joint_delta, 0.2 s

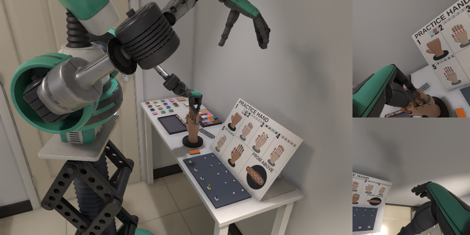R joints 123 16 -83 79 -96 95 -118, 491 13 630, 0 0 -100, 100 0 0, 96, tips 15 -12 123, 21 106 124, 4 106 125, -13 107 122, -28 104 102. L joints 55 92 -86 131 16 -66 103, 385 401 214, 16 10 -98, -79 -58 -19, 0, tips 15 -39 124, 17 -51 126, 6 -45 62, -10 -43 56, -22 -42 51. Torso joints 377. Base. Camera 336 -772 792, -4 88 -47, 100 5 1

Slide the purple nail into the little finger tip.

R500499500499500500500500 L500499500497500501500500t501492497i501508497m500500500r500501500l501500500
